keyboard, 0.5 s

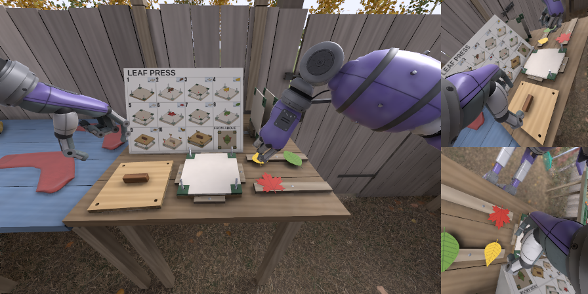R 127 246 349, -16 82 55, -48 42 -76, 32, tips 15 14 112, 15 80 115, 6 44 74, -10 40 66. L -248 182 259, 0 100 0, -56 0 -83, 42, tips 15 -8 117, 15 -86 119, 6 -44 74, -10 -40 66. Base. Head 0 35. Camera 335, 0 57 82, 100 0 0

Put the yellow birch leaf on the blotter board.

R> d3 f7 w11 k9 e17 j3 z3 thumb -1 -5 0 index -1 4 -2 middle 0 0 2 ring 0 0 2
